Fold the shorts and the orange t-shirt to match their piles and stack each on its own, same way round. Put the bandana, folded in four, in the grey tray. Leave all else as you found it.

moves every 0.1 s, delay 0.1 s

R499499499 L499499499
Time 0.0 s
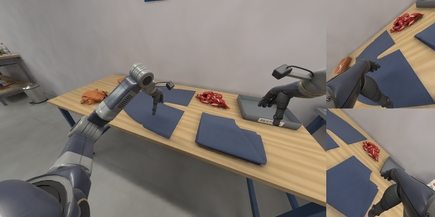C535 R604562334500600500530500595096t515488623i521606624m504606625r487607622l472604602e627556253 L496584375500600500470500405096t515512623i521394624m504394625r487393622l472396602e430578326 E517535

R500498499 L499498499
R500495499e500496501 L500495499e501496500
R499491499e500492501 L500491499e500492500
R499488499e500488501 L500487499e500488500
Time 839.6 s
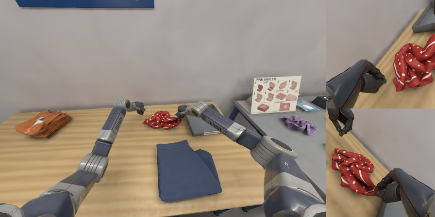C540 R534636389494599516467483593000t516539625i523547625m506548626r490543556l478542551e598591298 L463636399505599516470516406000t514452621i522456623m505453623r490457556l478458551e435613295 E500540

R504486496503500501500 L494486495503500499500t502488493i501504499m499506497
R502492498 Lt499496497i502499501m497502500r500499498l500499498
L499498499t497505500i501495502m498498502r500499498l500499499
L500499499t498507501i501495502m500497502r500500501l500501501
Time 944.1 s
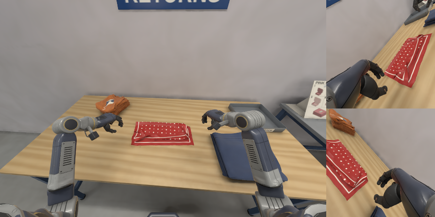C540 R565616354495598518472481594028t515526624i523568625m507568625r490540566l479539560e596622266 L438621353515596522446527420027t515474624i524432626m507432625r490460566l478461560e418627262 E500540

hold
hold
L499499499
hold
B501500503
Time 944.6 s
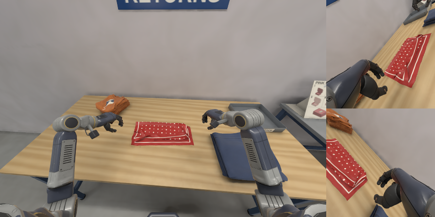C540 R565615354496598517475483595028t515526624i523568625m507568625r490540566l479539560e597621267 L438621353515597522445526421027t515474624i524432626m507432625r490460566l478461560e417626264 E500540

B504502512
B507504526
L499500500 B511506539
B514508550
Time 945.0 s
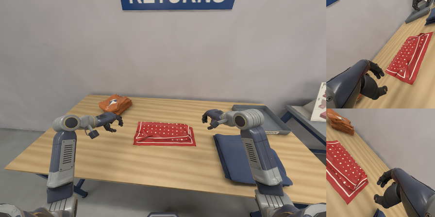C540 R565616355495598517475483595028t515526624i523568625m507568625r490540566l479539560e595621270 L438620353514597522445526421027t515474624i524432626m507432625r490460566l478461560e415626263 E500540

B517510560
B519511567
B520511572
B520512574
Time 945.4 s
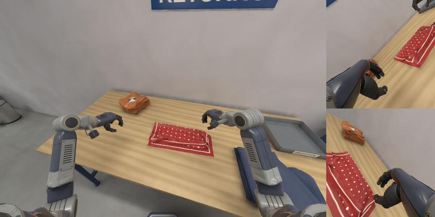C540 R565616354495599517474483595028t515526624i523568625m507568625r490540566l479539560e596621268 L438620353514597522445526421027t515474624i524432626m507432625r490460566l478461560e417626264 E500540

B520512574
B520512571
B518511566
B516509559
